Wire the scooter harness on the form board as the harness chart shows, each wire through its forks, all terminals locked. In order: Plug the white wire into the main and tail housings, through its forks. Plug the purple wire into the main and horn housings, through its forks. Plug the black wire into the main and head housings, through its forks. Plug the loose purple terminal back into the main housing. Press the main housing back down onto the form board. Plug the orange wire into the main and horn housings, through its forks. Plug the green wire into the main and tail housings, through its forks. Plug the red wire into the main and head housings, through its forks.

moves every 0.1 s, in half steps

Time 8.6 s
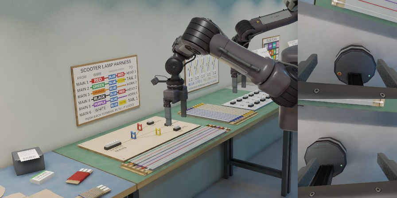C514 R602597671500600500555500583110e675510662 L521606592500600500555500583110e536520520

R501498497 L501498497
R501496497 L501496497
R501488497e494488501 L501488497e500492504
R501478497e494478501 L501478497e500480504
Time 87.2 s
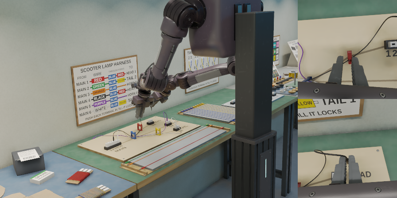C514 R496636764448570548568500574004e608573710 L478641730475594524580506560015e503571630

R489522452 L463478453490534507500
R495526467 L465480453491534509500
R499526485 L466482454491534509500
R502524495 L466484454491534509500
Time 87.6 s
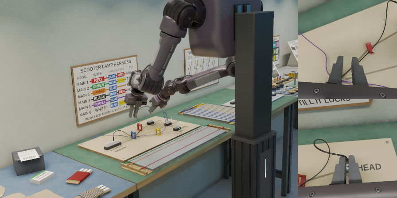C514 R495643759448571548568500574004e606574707 L470637720475594524592515536015e499572620

R501518497 L464484455490534507500
R502508499 L464484455490532507500
L465482457491532509500e472488476
L466484454491534509500
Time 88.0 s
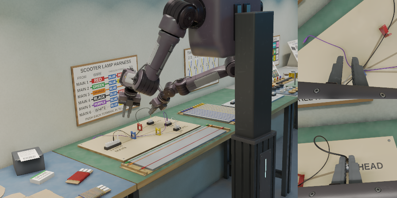C514 R495644758448571548568500574004e605574707 L461634710475594524597523511015e494571613

L466484454491534509500
L472486462492528506500
L479488470494520505500
L490494485496510502500
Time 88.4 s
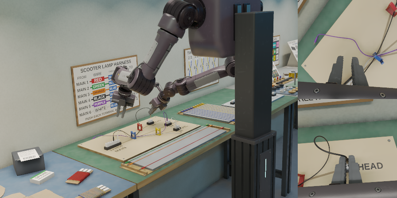C514 R495644758448571548568500574004e605574707 L456631703475594524596528492015e489568607

L498498496498504501500
hold
L502498499
hold
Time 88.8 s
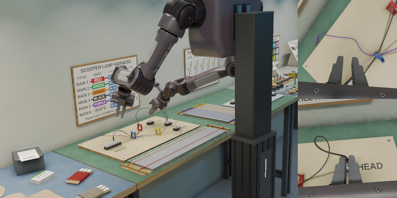C514 R495644759448571548568500574004e605574707 L455631703475594523595528490015e489568607

hold
hold
R503500501 L504498500
hold
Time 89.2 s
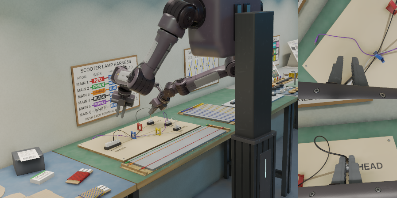C514 R495645759448571548568500574004e605574707 L456631703475594523595528490015e489568607

L503498501
hold
hold
hold
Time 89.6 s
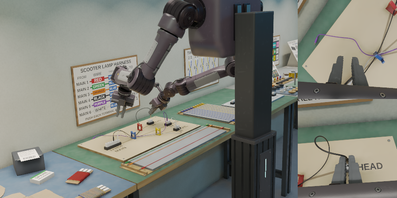C514 R495645759448571548568500574004e605574707 L455631703475594523595528490015e489568607

hold
hold
hold
hold
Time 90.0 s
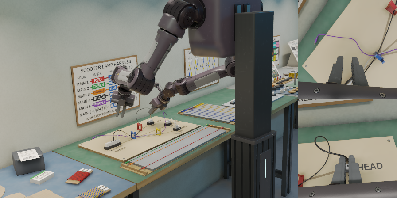C514 R495645759448571548568500574004e605574707 L455631703475594523595528490015e489568607

hold
hold
hold
hold
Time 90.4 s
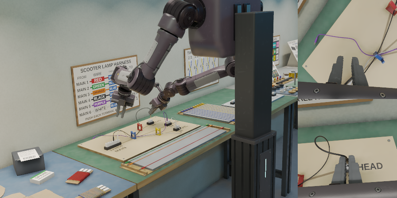C514 R495645759448571548568500574004e605574707 L455631703475594523595528490015e489568607

hold
hold
hold
R504506498
R504514500
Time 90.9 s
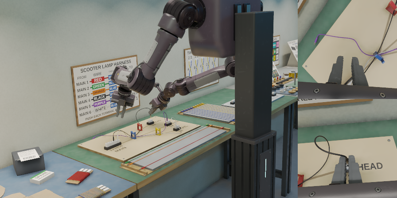C514 R495645759448571548568500574004e605574707 L455631703475594523595528490015e489568607

R502514499
R502512499
R502514499
R504518498
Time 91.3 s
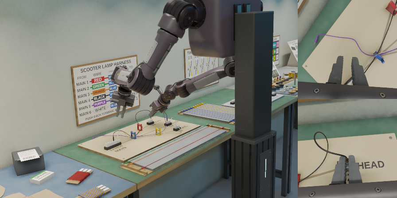C514 R495648759448571548568500574004e603574706 L455631703475594523595528490015e489568607

R505524497
R507532496
R509526496
hold
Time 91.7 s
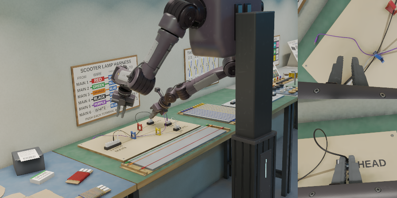C514 R495651759447569549568500574004e601574706 L456631702475594524595528490015e489568607

R504506498 L501500502
R502496499
hold
R502494499
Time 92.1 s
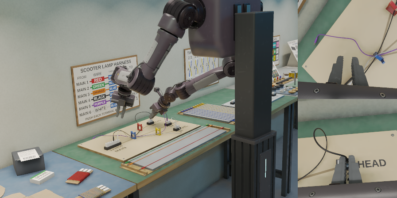C514 R495651759448571548568500574004e601574706 L455631703475594523595528490015e489568607

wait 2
R502496499
R502498499500500500510
R502498499500500500505
hold
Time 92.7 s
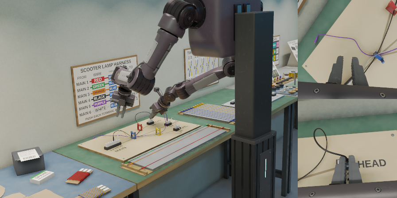C514 R495651759448571548568500574004e601574706 L456631703475594523595528490015e489568607

hold
hold
R504500498
hold
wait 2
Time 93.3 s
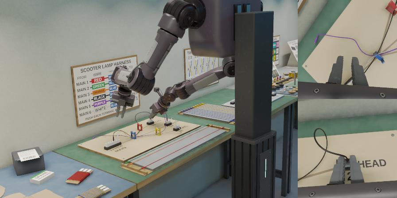C514 R495651759448571548568500574009e601574706 L455631703475594523595528490015e489568607

R512486492 L496498502502490499497
R522474482502500499500 L491498504503480496500
R537470480509494491500 L488498508504472496500
R545472478514486484500 L486500512504466496500
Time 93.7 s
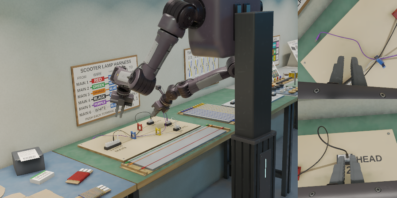C514 R498648756449571548567498574009e608575706 L454631704474594522597526500012e490569609

R548476480519484479500 L483500511506464495500
R546482484521482479500e538490526 L481498512506464495500
R544484485522482476500e530486530 L480498510507464496500
R543486488522482476506 L480498510507464496500
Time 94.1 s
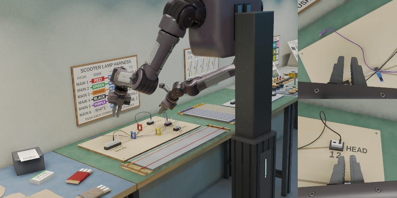C514 R509643752455572553553474581009e618573711 L449632707472594519593521531012e492569614

R540486487522482476500 L482500509504464496500
R540486487522482476500 L483500511504464496500
R541486488522482476500 L483498511506464495500
R543488488522482476500 L482498509506464495500
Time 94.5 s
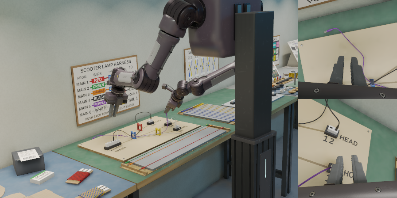C514 R518640749460570559534452581015e624570716 L444632709472595515581516556012e494569620

R543488488520482477500 L482500509506464495500
R543488488519482475500 L480500510506464495500
R542488486517482471500 L481500512506464495500
R544488485515482472500 L481498512507464496500
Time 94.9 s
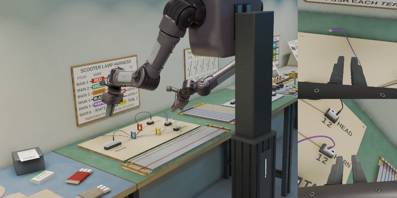C514 R528638746465569563512437576015e627565722 L440632712472595511563509577012e494568626

R545488487513484471500 L482498509506464495500
R547488486512484470500 L482498509506464495500
R546488484509486469500 L482500509504464496500
R547490486508486467500 L482500509504466496500
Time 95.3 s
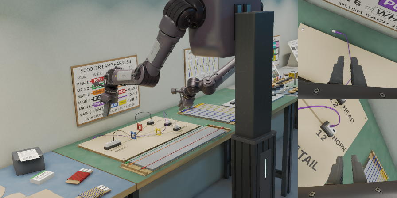C514 R538635743473571565487430571015e628561728 L435633714474596508539503592012e494566632

R547490486505488466500 L484498508505470497500
R547488486503490465500 L489498505505478497500
R546488484500490464500 L494498501504488498500
R546488484497492463500
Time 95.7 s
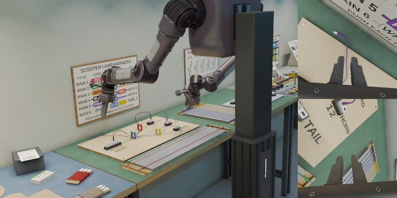C514 R547633741484574565466434567015e628556733 L433633716475597506523500597012e494564636

R546490484496494464500
R544490485496494464500
R544492485494496465500
R542492486493498463500
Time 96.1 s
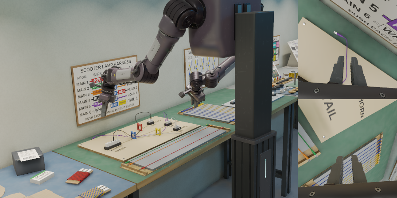C514 R557631738505579561444451567015e630555733 L433633716475597506523500597012e494564636

R543492483491498464500
R541490484491498464500
R542490486493498463500
R542492486494498465500
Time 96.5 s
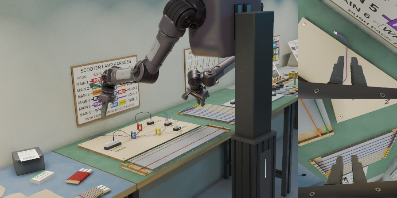C514 R567629735526578557432473568015e631557731 L433633716475597506523500597012e494564636

R543492488494498465500
R540492487492500466500
R534494488492500470500
R526494489495498476500e513520473
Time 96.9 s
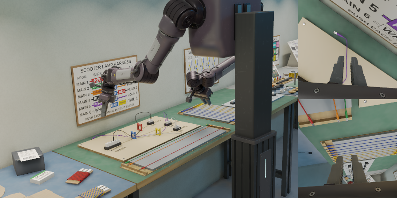C514 R575628732544573552427495568015e631559729 L433633716475597506523500597012e494564636

R515496495e516518474
R508498498500500496500e507508487
hold
hold
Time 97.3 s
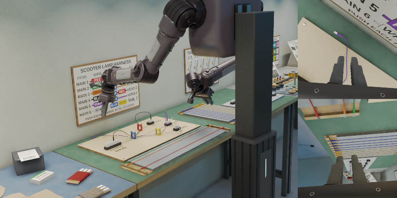C514 R577627732548570552426500568015e633561725 L433633716475597506523500597012e494564636

hold
hold
hold
R500500496
